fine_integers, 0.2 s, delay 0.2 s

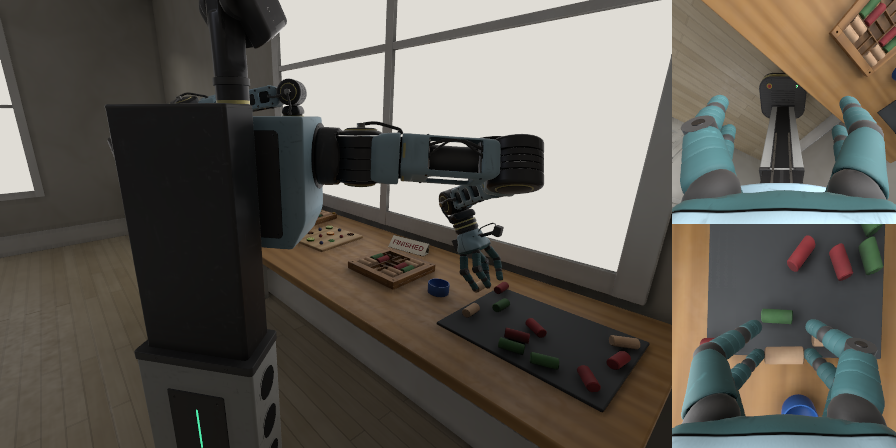R 307 -537 878, -30 -40 -87, -79 61 0, 45, tips 19 -31 131, 19 30 131, -19 32 132, -19 -31 131. L 369 -9 1122, 0 0 -100, 0 -100 0, 112, tips 19 66 131, 19 -66 131, -19 -66 131, -19 66 131. Base. Camera -580 -334 1283, 93 20 -29, 21 -98 0
30717,-53739,87826,11727,-23865,3166,4481,1856,-3052,13104,1857,3049,13125,-1857,3156,13175,-1857,-3113,13107,36908,-860,112240,-31390,0,16,11170,1856,6609,13105,1857,-6606,13105,-1857,-6606,13105,-1857,6613,13102,0,0,0

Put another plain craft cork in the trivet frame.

36569,-48770,89890,15588,-21854,4198,4529,1856,-3045,13077,1857,3056,13131,-1857,2910,13114,-1857,-2959,13098,36945,-852,112227,-31404,-3,1,11170,1856,6609,13105,1857,-6606,13105,-1857,-6606,13105,-1857,6612,13102,-3,-4,0
